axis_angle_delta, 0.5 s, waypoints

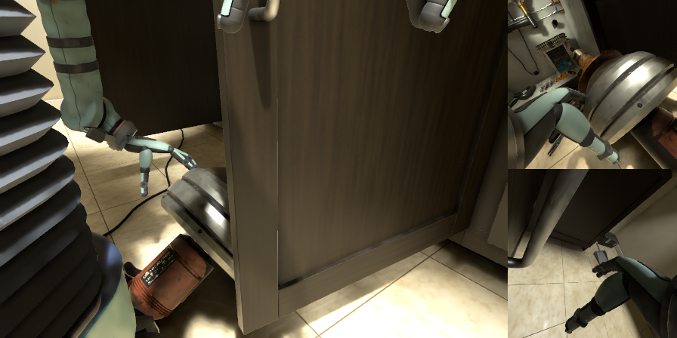R 438 76 499, 0 0 -100, 100 0 0, 81, tips 13 -10 103, 18 89 104, 3 90 105. L 145 414 202, 31 -23 -92, -77 -63 -10, 81, tips 13 11 103, 15 -102 98, 2 -102 101. Camera 438 -110 494, -19 89 -42, 98 20 -3

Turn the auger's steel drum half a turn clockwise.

right position: 0.0 0.0 0.0; rotation: 0.27 -0.95 0.14 0.1
left position: 0.8 -2.9 1.9; rotation: 0.43 0.84 0.32 5.9; thumb: 0.0 -0.1 0.0; index: 0.4 3.1 1.1; middle: 0.3 3.0 0.6
